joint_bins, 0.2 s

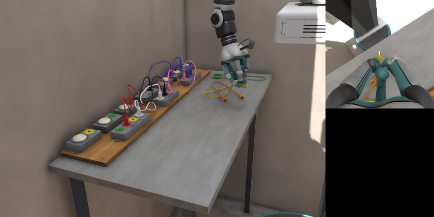R joints 15 40 135 14 30 -32, 291 -31 108, -36 22 -90, 93 11 -35, 21, tips 0 21 114, -5 4 130, 7 9 146, 15 -17 85, -11 -5 146. Torso joints 884. Base. Camera 78 1074 473, 41 -83 -38, -91 -42 -5

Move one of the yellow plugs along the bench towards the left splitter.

118 130 131 171 122 133 10 128 128 128 128 128 128 128 128 128 128 128 128 128 128 128 128 128 128 128
